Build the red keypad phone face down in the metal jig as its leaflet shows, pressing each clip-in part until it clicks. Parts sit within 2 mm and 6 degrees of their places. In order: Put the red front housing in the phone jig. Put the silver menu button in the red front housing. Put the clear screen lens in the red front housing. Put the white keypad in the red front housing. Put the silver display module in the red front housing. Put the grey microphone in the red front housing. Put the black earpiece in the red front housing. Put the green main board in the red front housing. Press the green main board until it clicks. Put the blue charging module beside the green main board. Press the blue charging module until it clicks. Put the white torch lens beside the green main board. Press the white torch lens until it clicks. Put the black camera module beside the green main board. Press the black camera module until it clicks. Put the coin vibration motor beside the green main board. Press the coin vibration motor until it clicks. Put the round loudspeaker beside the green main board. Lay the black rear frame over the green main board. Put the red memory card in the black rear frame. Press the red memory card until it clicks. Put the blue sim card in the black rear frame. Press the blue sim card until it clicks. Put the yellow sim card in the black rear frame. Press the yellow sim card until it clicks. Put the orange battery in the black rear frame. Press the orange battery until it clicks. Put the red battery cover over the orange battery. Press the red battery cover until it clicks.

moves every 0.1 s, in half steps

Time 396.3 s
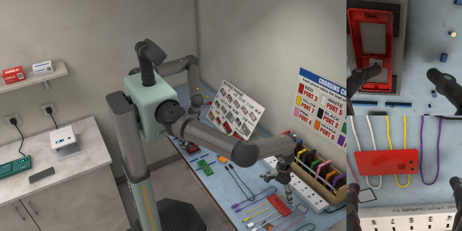C536 R603787466500600500456500590126t500424645i523603629m500574647r477603629e547683428 L507797575500600500590500543063t500541639i523399630m500460641r477397629e507690640

L497510501
L497506501t500500501
hold
hold
L496502503
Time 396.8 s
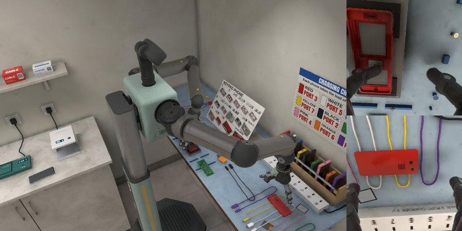C536 R603786466500600500456500590126t500424645i523603629m500574647r477603629e547683428 L507797575500600500590500543063t500541639i523399630m500461641r477397629e507691640

L494502503e501498498
L491502504m500499501e501498498
L490500506e499498502
L493498505
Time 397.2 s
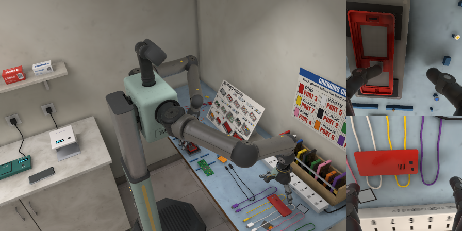C536 R603787466500600500456500590126t500424645i523603629m500574647r477603629e547683428 L506798575500600500590500543062t500541640i523399630m500461641r477397629e507691640

L494496503
L495484502m500498500
L497472501m500499500
L497478501m500500499
